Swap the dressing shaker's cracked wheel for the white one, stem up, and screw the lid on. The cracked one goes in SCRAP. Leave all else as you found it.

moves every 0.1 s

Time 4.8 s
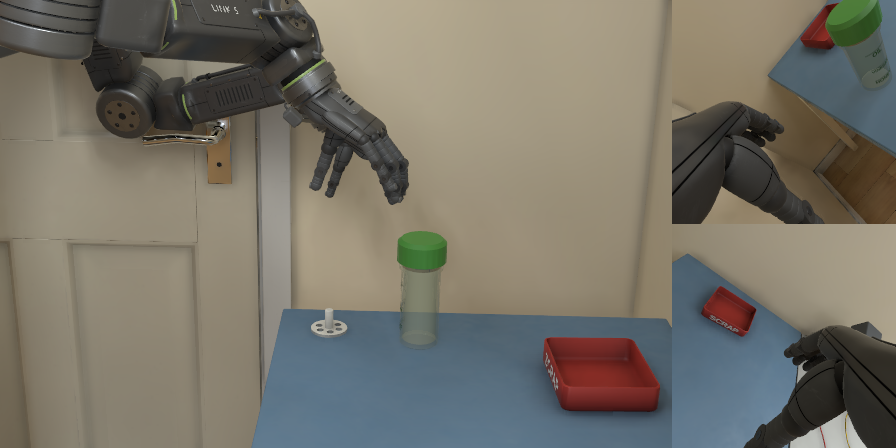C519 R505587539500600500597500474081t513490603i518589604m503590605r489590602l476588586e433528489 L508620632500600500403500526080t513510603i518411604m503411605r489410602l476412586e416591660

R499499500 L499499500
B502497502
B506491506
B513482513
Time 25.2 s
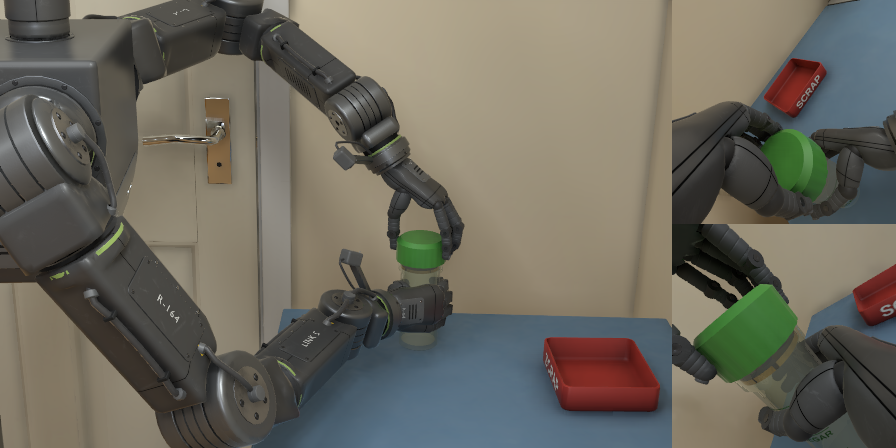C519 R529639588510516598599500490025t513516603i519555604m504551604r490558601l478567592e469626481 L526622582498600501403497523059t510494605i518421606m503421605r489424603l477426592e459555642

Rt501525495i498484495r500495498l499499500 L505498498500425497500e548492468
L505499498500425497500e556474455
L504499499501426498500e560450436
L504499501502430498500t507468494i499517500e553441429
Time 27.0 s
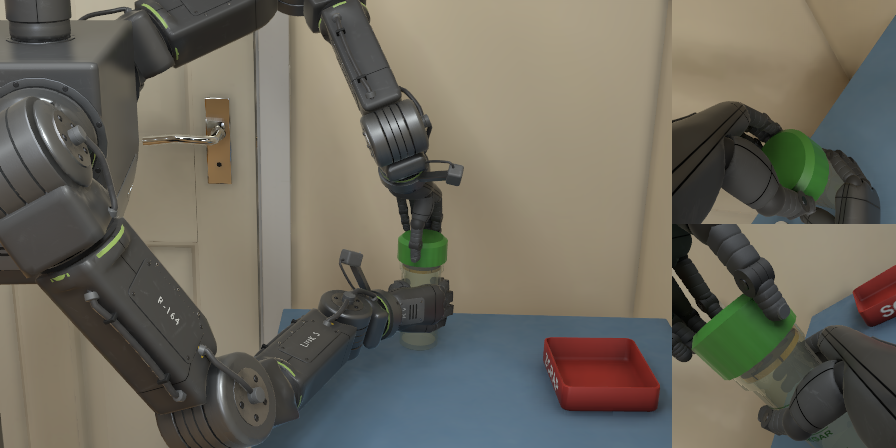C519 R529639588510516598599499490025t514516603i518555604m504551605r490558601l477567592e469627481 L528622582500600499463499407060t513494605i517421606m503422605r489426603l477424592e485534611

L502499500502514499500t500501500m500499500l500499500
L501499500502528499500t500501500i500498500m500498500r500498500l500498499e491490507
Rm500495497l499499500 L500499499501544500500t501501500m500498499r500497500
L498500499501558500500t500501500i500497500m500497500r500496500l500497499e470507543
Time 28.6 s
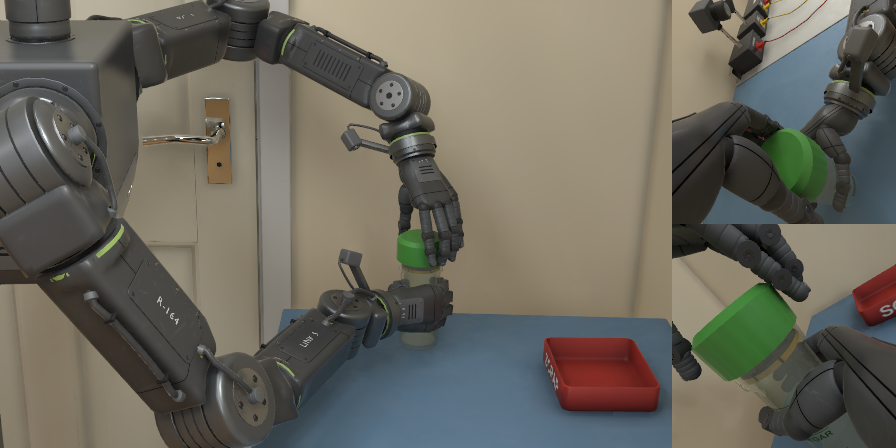C519 R529639588511516598599499489025t513516603i518555604m504551604r490558601l478567592e469627481 L526622583499600503469497595080t513508604i517413605m503413605r489412602l477414587e461557640

L500498499497575500500i501500500e544509470
L500498499498572501500i500501500e547500464
Rr501495499l502500500 L500498498498566501500e548480457
L500498499499552501500e542465456
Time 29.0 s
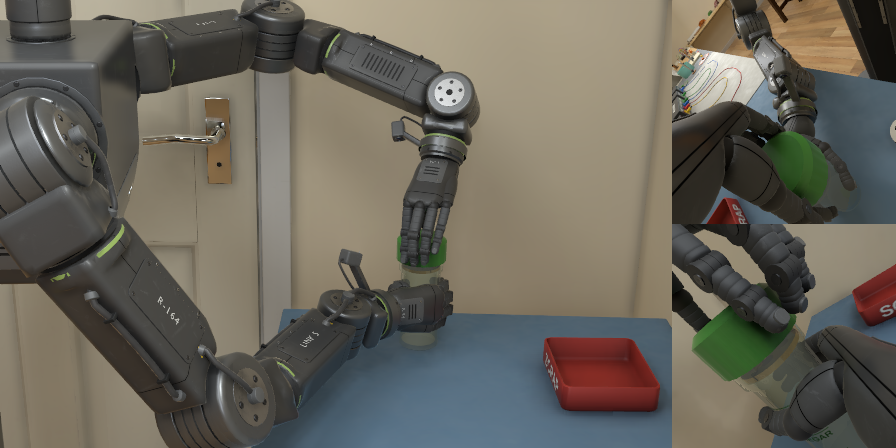C519 R529639588511516598599499489025t513516603i518555604m504551604r490558601l478567592e469627481 L526622583500600500546500589080t513508604i518415606m503413605r489412602l477414587e475558630

Rl499498500 L501497501500533500500
hold
Rr500494498l499500500
Rl501499500
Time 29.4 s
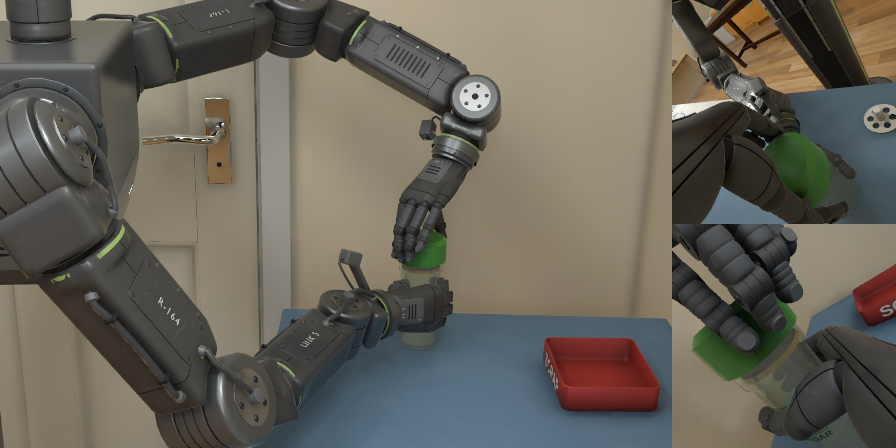C519 R529639588511516598599499489025t513516603i518555604m504551604r490558601l478567591e469627481 L527621583500600500569500573080t513508604i517416606m503413605r489412602l477414587e481551623

hold
L500500499
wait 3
L500500499
hold
hold
Rm500495498l501500500 L500500500500498500500t500494501i500501500m500505500r500506500l500504502
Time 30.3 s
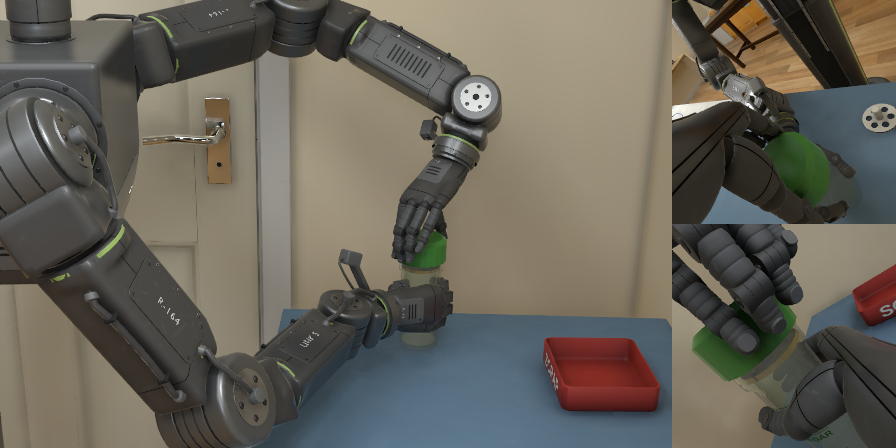C519 R529639588511516598599499489025t513516603i518555604m504551604r490558601l479567591e469627481 L527621583500600500569500572080t513508604i517416606m503413605r489412602l477414587e482551623

L500500500500495500500t500488501i500507500m500510500r500512500l500508504
L500500500500494500500t500488500i500501500m500512500r500513500l500509504
Rt499525494r500495498l498498500 L500500500500492500500t500497500i500496499m500499500r500501500l500502501e498497502
L499500499500481500500t500492501i500500501m500498500
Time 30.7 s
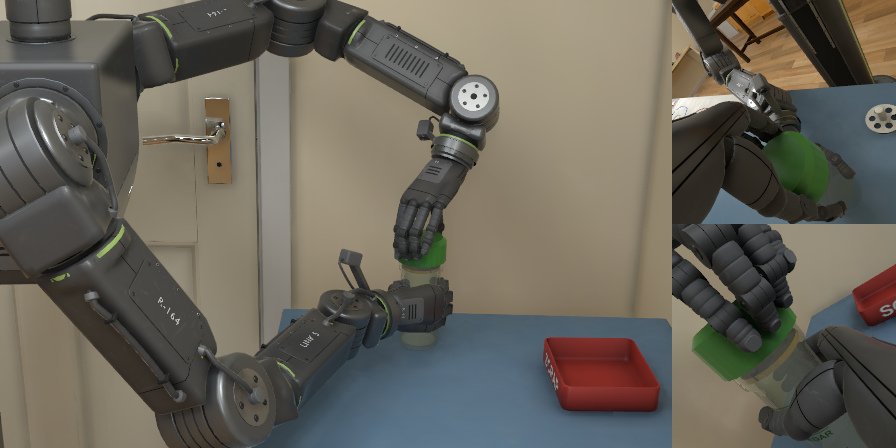C519 R529639588511516598599499489025t513516603i518555604m504551604r490558601l479567591e469627481 L527622583500600500565500576066t513498605i517418606m504421605r489424602l477422591e481551624

Rl500499500 L499499498500466500500t501478501i500510502m500503500e479506523
L498499498500449500500t502465495i500521501m500512499r500503500l500502501e465515536
L498499498500437500500t503466494
L499499497500430500500i499515500
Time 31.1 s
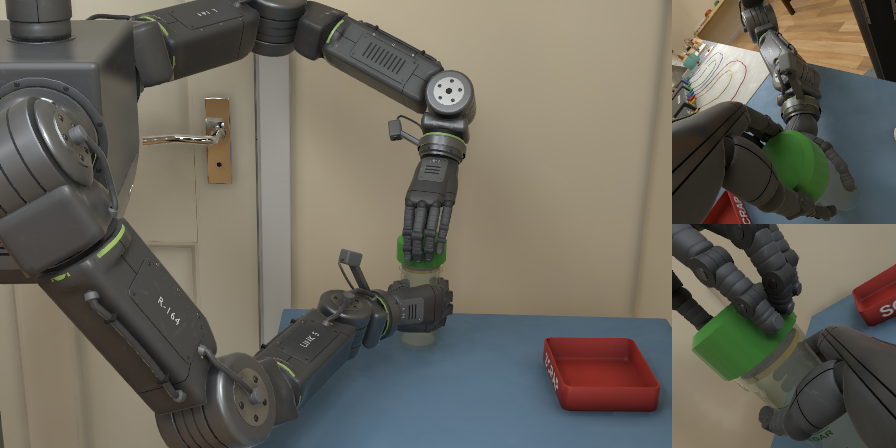C519 R529639588511516598599499489025t513516603i518555604m504551604r490558601l478567591e469627481 L527622583500600502523498597059t511494606i518422607m503422605r489423602l476421590e472553633

L500498496499427499500e457499529
L500498496498431499500e462498523
L500498496498436498500t503470495e472496515
L501498495498440499500e481499510
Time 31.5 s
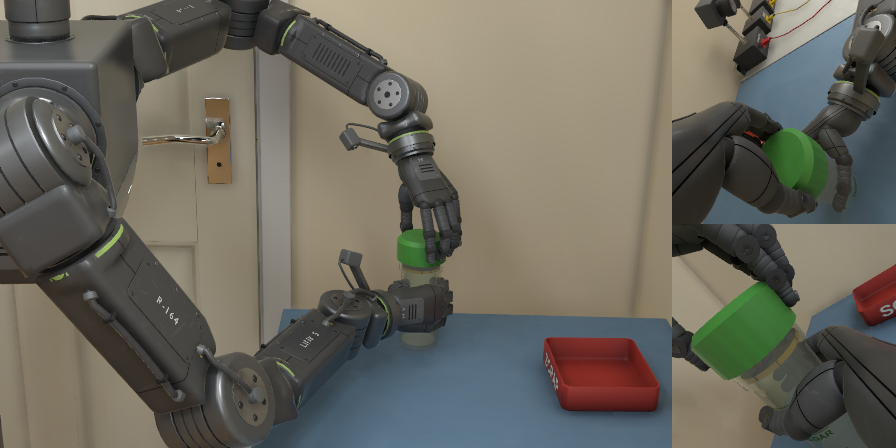C519 R529639588510516598599499490025t513516603i518555604m504551604r490558601l478567591e469627481 L527621583499600503449497586059t513493605i518421606m503421605r489424602l476422591e459552641

Rl502499500 L501498495498442499500e488510507
L502498495498441498500e497515503
L503497497499436498500
Rl498498501 L505497497499431497500
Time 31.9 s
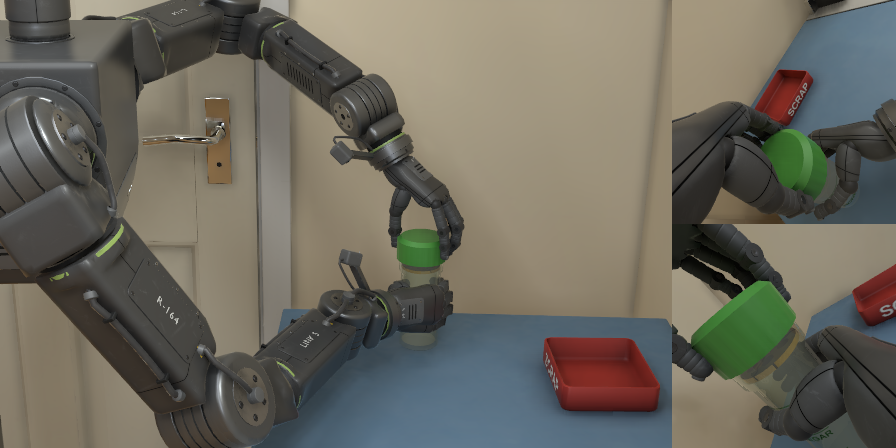C519 R529639588510516598599499490025t513516603i518555604m504551604r490558601l480567591e469627481 L526621582497600501407497538059t512493605i518421606m503421605r489424602l476422591e457555642

L506496498500427497500e537500479
Rl500501500 L506496499500425497500e548487468
L505497498501425498500e558464451
L504497500502426498500e559442434
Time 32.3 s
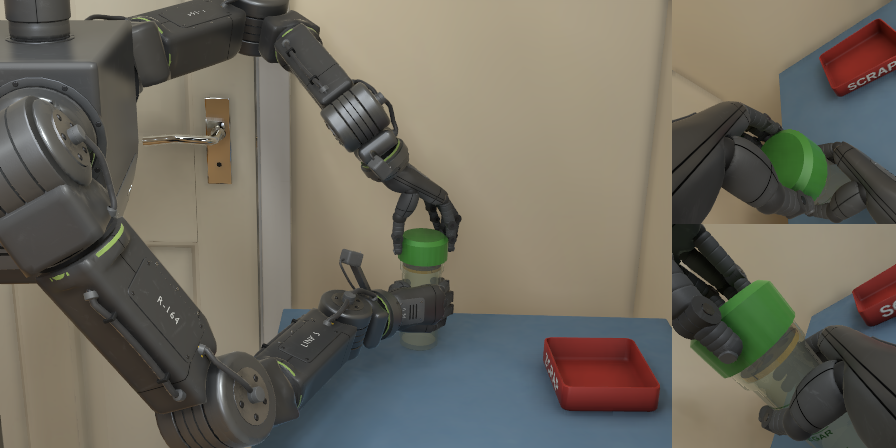C519 R529639588510516598599499490024t514516603i518555604m504551604r490558601l479567592e469627481 L527621581498600498409497460059t511493605i518421606m503421605r489424602l476422591e470552634

Rl498499500 L504496502503431498500e551436426
L503495504504439499500e538444430
L503495504503456499500t507470495m501511500e524464448
Ri499484496l502500500
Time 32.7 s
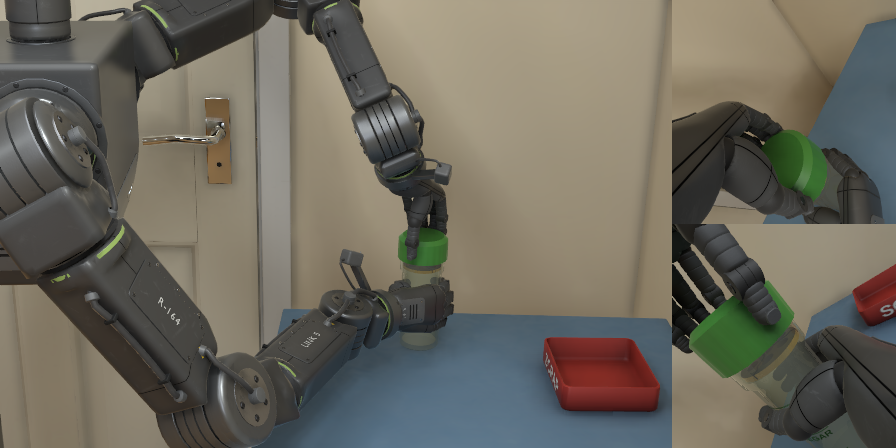C519 R529639588510516598599500490025t514516603i518555604m504551604r490558601l477567592e469627481 L528621581499600499454499411059t511493605i518421606m503421605r489424602l476422591e483535614

L501496502
Rl500498500
hold
Ri498482494l501500500
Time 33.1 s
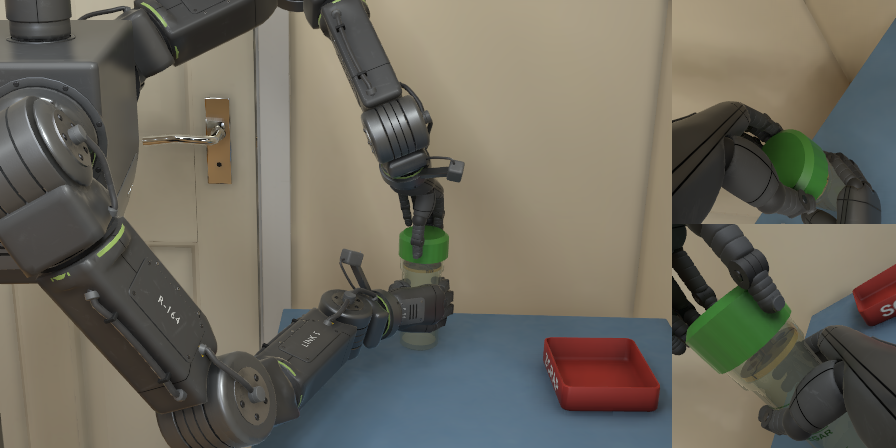C519 R529639588510516598599500490025t514516603i519556605m504551604r490558601l478566592e469627481 L528620582500600499462499407059t513494605i518421606m503421605r489424602l476422591e485533611

Lt502472496i499514501m501509500
L500493500t502478498i499511501m501508500e499492495
Ri498484495l498499500 L501486499t502482499i499509501m501507500e497483490
L506480487501503500500t502484499i499507501m501506500e500476477
